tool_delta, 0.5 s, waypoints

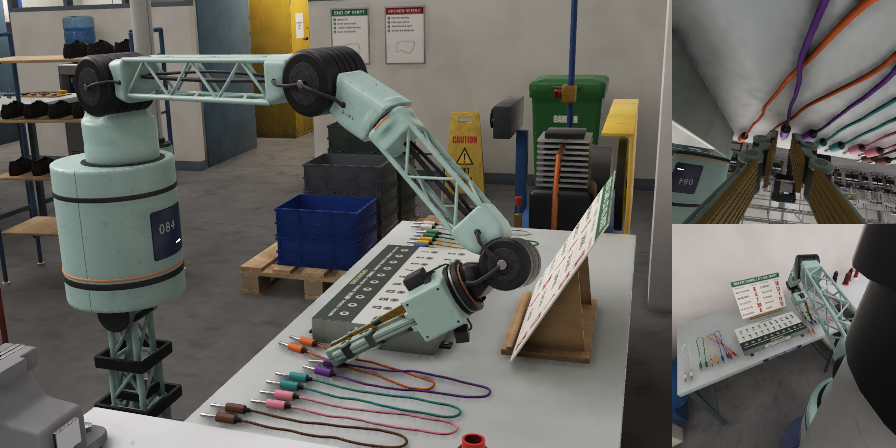R -9 597 1340, -81 53 25, -29 1 -96, 21. Base. Camera 633, -1 26 96, 100 4 0

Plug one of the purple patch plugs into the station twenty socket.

R507499508498496500480 B500500500
